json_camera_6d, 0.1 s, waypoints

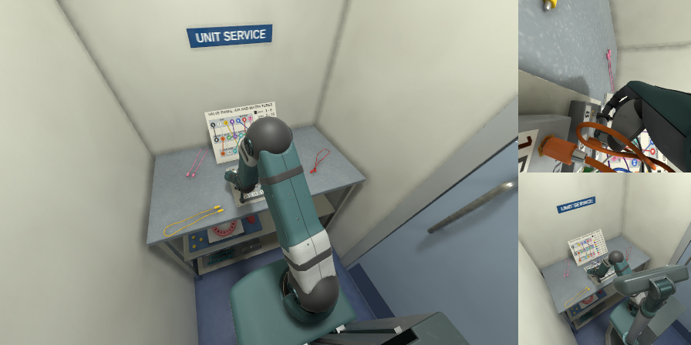R -117 27 921, 21 2 98, -92 -34 21, 1, tips 17 34 107, 19 57 108, 6 44 65. Base. Head -19 47. Camera 740, 0 -68 -73
{"arm": {"position": [-0.117, 0.027, 0.921], "rotation": [-0.337, 0.940, 0.054, -0.917, -0.340, 0.208], "gripper": 0.001, "thumb": [0.017, 0.034, 0.107], "index": [0.019, 0.057, 0.108], "middle": [0.006, 0.044, 0.065]}, "base": [0.000, 0.000, 0.000], "head": [-0.327, 0.820]}

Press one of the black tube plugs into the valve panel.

{"arm": {"position": [-0.118, 0.031, 0.918], "rotation": [-0.383, 0.923, -0.018, -0.896, -0.367, 0.249], "gripper": 0.000, "thumb": [0.018, 0.038, 0.105], "index": [0.019, 0.052, 0.106], "middle": [0.006, 0.044, 0.065]}, "base": [0.000, 0.000, 0.000], "head": [-0.322, 0.820]}
